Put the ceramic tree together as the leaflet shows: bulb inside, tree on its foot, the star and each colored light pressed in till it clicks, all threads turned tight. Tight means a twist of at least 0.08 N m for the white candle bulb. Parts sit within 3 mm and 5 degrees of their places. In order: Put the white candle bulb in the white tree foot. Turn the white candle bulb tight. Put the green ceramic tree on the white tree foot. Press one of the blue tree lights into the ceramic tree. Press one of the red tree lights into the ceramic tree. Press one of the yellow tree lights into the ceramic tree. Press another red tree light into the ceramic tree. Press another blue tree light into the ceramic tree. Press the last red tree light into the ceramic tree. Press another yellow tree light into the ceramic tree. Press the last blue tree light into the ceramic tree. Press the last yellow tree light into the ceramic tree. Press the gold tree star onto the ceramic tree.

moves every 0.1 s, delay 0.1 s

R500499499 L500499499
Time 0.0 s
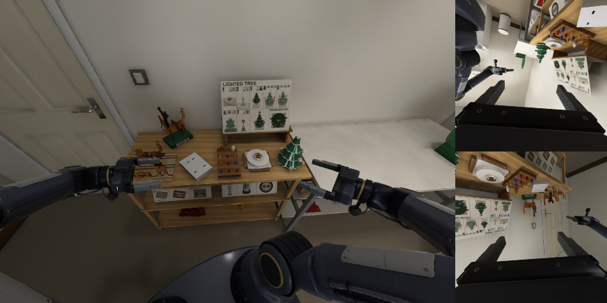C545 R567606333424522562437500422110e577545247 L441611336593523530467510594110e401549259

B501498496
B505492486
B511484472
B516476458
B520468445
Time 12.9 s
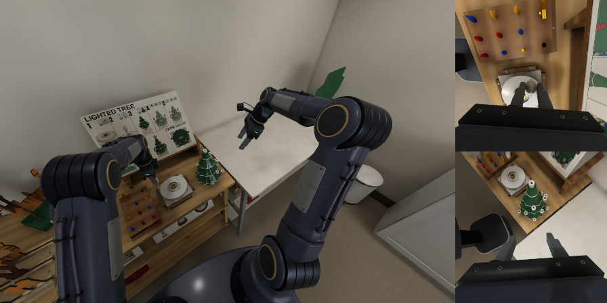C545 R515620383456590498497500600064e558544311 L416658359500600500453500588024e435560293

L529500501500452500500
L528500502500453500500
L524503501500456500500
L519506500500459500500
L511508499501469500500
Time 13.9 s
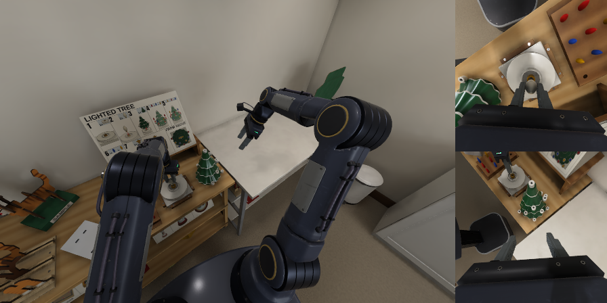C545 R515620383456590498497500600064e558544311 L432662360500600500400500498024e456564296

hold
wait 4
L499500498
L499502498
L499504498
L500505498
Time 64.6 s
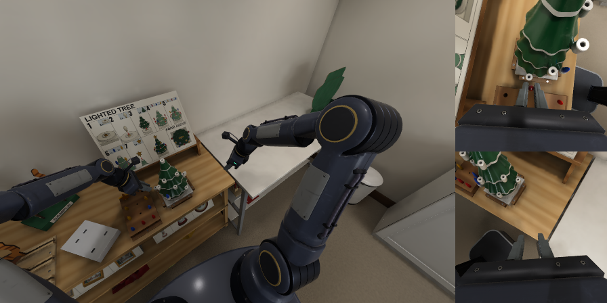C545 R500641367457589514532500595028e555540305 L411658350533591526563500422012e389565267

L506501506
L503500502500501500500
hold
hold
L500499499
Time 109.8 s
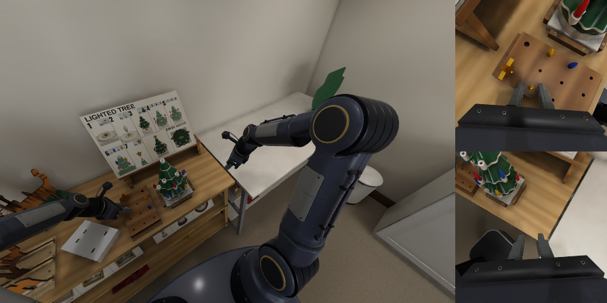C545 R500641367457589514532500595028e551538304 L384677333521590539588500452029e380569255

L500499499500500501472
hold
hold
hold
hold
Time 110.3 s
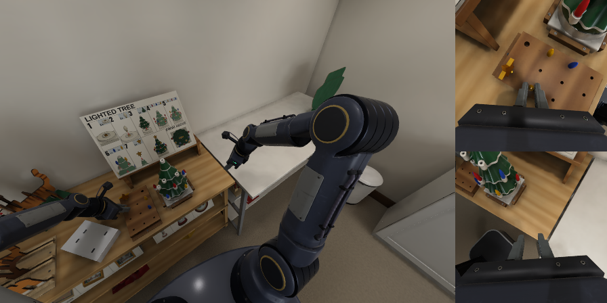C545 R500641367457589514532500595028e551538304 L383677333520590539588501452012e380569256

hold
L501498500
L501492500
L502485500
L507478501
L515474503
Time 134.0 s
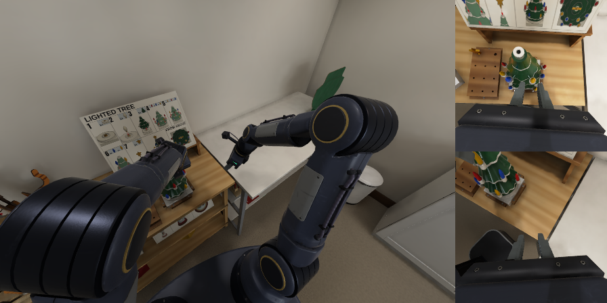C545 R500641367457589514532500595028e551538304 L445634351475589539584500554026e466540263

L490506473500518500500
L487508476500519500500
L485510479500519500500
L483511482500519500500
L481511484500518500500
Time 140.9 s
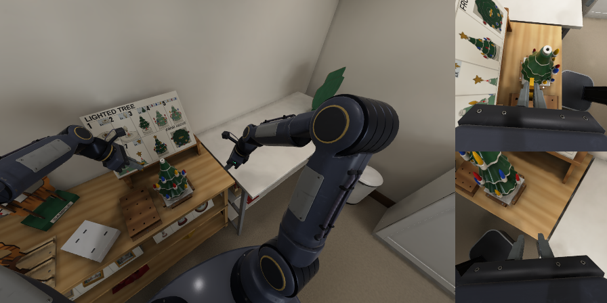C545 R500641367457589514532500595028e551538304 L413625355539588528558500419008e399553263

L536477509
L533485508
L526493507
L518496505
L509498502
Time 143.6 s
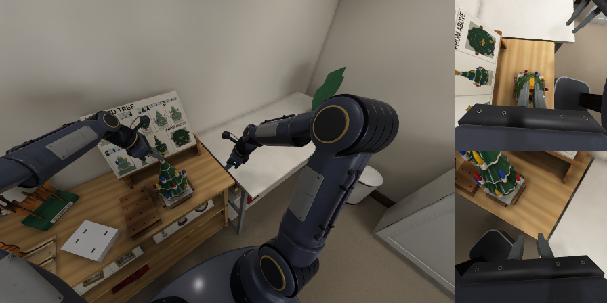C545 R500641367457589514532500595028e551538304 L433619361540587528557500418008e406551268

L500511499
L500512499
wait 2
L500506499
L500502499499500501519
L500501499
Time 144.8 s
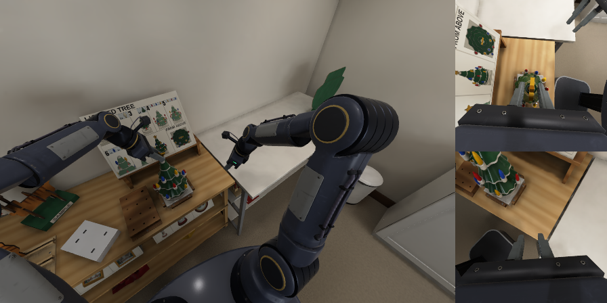C545 R500641367457589514532500595028e551538304 L433620361539588528557500418027e406551268

L498493497
L495487495
L491481493
L490477490500500500517
L490476485
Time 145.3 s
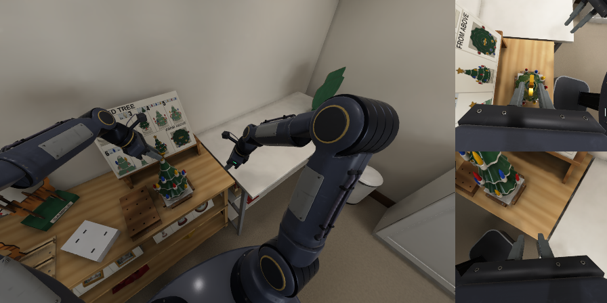C545 R500641367457589514532500595028e551538304 L431615360539588528557500418027e406550266

L490477478
L492479467
L494482459
L496486459
L497489464
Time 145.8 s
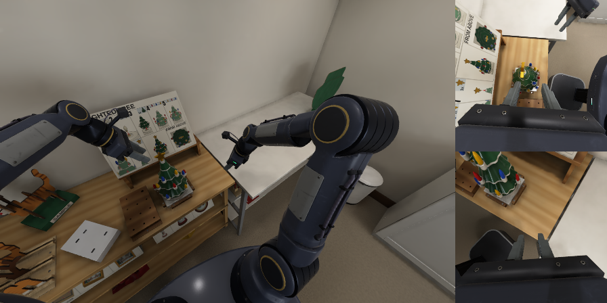C545 R500641367457589514532500595028e551538304 L426604346539588528558500418044e407544252

L499493474
L499496482
L500498490
hold
hold
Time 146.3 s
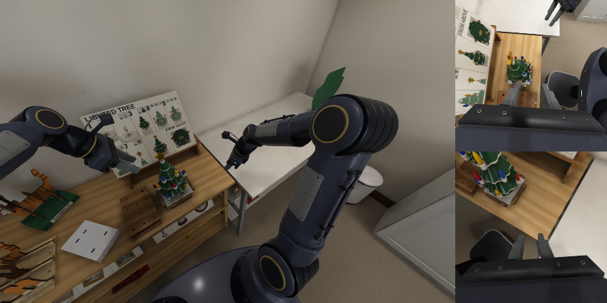C545 R500641367457589514532500595028e551538304 L425600334539588528558500418044e409540240

hold
hold
hold
hold
hold
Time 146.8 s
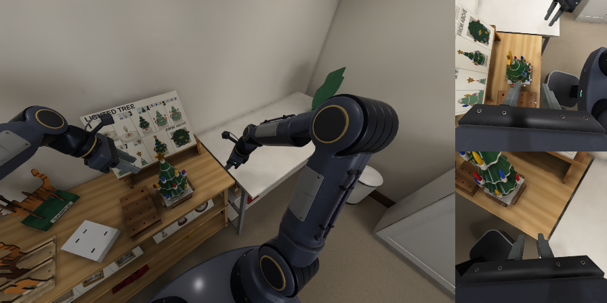C545 R500641367457589514532500595028e551538304 L425600334539588528558500418044e409540240

hold
hold
hold
hold
hold
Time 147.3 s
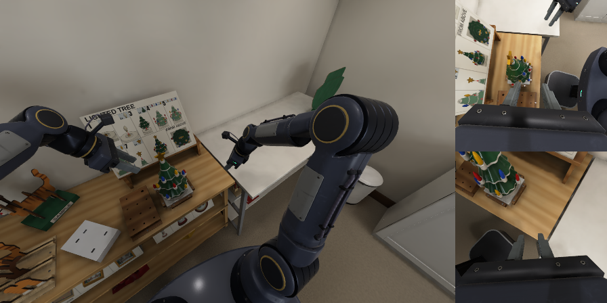C545 R500641367457589514532500595028e551538304 L425600334539588528558500418044e409540240

done
